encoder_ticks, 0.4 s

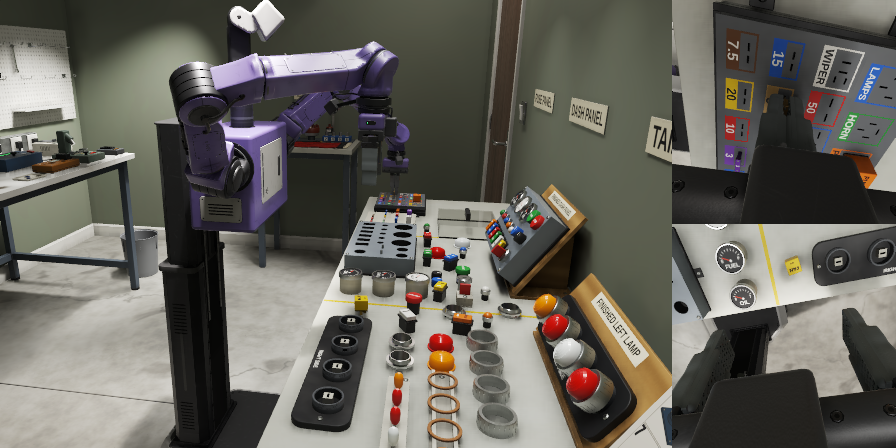R joints 168 51 32 103 -9 -117 70, 430 -310 304, 0 0 -100, 0 -100 0, 94. L joints 143 32 -35 80 16 -61 61, 428 616 56, 0 0 -100, 100 0 0, 4. Torso joints 711. Base. Camera 535 -1384 520, -16 94 -29, 99 17 1
3964,2624,2417,3222,1941,718,2842,94,3670,2416,1655,2964,2229,1358,2739,4,711,0,0,2048

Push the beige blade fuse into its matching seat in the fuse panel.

3957,2616,2421,3217,1942,721,2841,94,3638,2432,1670,2950,2227,1377,2731,0,710,0,0,2048
